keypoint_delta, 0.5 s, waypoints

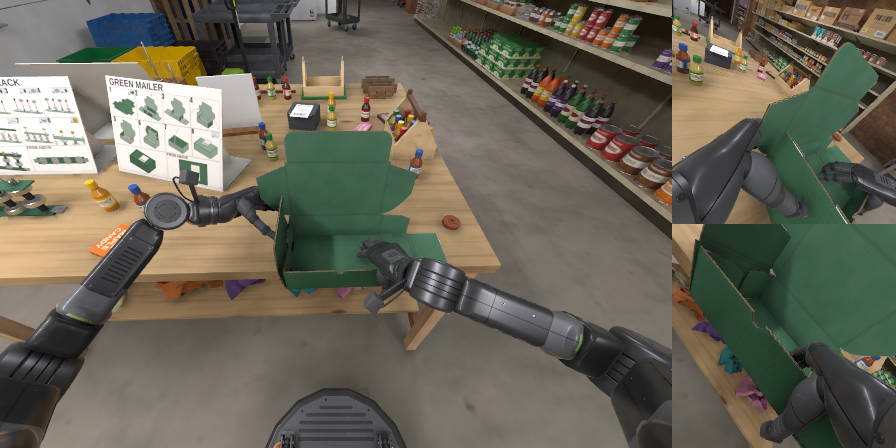R 90 533 313, -8 98 17, -42 -19 89, 96, tips 16 -8 123, 21 106 124, 5 106 125, -13 107 122, -28 104 102. L -123 415 394, 87 46 -19, -20 -2 -98, 96, tips 15 11 123, 21 -111 121, 4 -101 125, -12 -103 121, -28 -101 104. Base. Head 0 46. Camera 1379, 0 75 67, 100 0 0

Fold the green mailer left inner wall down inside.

R498507502499495500508509479t500499500i500500500m502491502r500500500l500500500 L502500499501501511497500490t500492503i500508504m500509500r500507500l500505502 B500500500
